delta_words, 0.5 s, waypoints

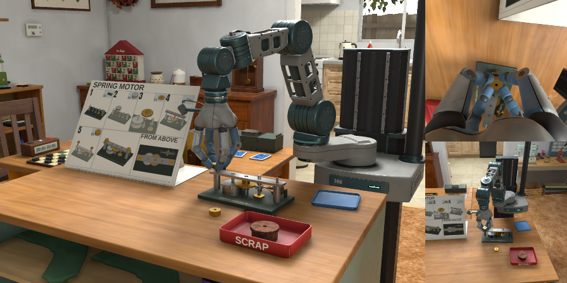R 7 335 1205, 0 100 0, 93 0 36, 22, tips 0 -19 156, 20 0 157, 0 22 157, -21 0 157. Base. Camera 423, 0 23 97, 100 1 0

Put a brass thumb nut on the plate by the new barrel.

R right 1 down 2 cw 53 close 15t500517491i472501483m499471483r528501483
